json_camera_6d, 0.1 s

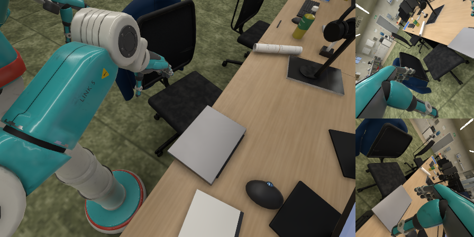R -58 -77 376, -6 56 83, 55 -67 50, 63, tips 10 -8 81, 14 69 82, 3 70 83, -8 70 80, -19 69 68. L -208 -190 391, -6 56 83, -55 67 -49, 63, tips 10 8 81, 14 -69 82, 3 -70 83, -8 -70 80, -19 -69 68. Camera 1414, 6 -56 -83
{"right": {"position": [-0.058, -0.077, 0.376], "rotation": [-0.833, -0.485, 0.267, 0.551, -0.672, 0.496], "gripper": 0.063, "thumb": [0.010, -0.008, 0.081], "index": [0.014, 0.069, 0.082], "middle": [0.003, 0.070, 0.083], "ring": [-0.008, 0.070, 0.080], "little": [-0.019, 0.069, 0.068]}, "left": {"position": [-0.208, -0.190, 0.391], "rotation": [0.832, 0.486, -0.267, -0.552, 0.671, -0.495], "gripper": 0.063, "thumb": [0.010, 0.008, 0.081], "index": [0.014, -0.069, 0.082], "middle": [0.003, -0.070, 0.083], "ring": [-0.008, -0.070, 0.080], "little": [-0.019, -0.069, 0.068]}}

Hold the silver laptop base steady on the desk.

{"right": {"position": [-0.058, -0.076, 0.376], "rotation": [-0.833, -0.484, 0.268, 0.550, -0.673, 0.495], "gripper": 0.055, "thumb": [0.041, 0.020, 0.077], "index": [0.015, 0.081, 0.076], "middle": [0.003, 0.080, 0.081], "ring": [-0.009, 0.076, 0.078], "little": [-0.020, 0.070, 0.067]}, "left": {"position": [-0.207, -0.190, 0.391], "rotation": [0.832, 0.486, -0.268, -0.552, 0.672, -0.495], "gripper": 0.063, "thumb": [0.010, 0.008, 0.081], "index": [0.014, -0.069, 0.082], "middle": [0.003, -0.070, 0.083], "ring": [-0.008, -0.070, 0.080], "little": [-0.019, -0.069, 0.068]}}
